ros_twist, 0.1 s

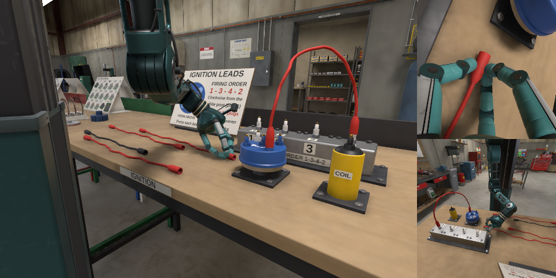R 328 139 19, 12 -65 -75, -93 -34 15, 7, tips 0 -25 152, 4 2 153, -5 3 153. Base. Camera 3 -427 234, 42 87 -25, 90 -43 0

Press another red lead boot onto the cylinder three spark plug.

twist: {linear: {x: 0.003, y: 0.001, z: 0.034}, angular: {x: 0.00, y: 0.00, z: 0.00}}
gripper: {position: 0.023}
thumb: {thumb_x: 0.000, thumb_y: 0.000, thumb_z: 0.000}
index: {index_x: 0.000, index_y: 0.000, index_z: 0.000}
middle: {middle_x: 0.000, middle_y: 0.000, middle_z: 0.000}
cmd_vel: {linear: {x: 0.000, y: 0.000}, angular: {z: 0.00}}
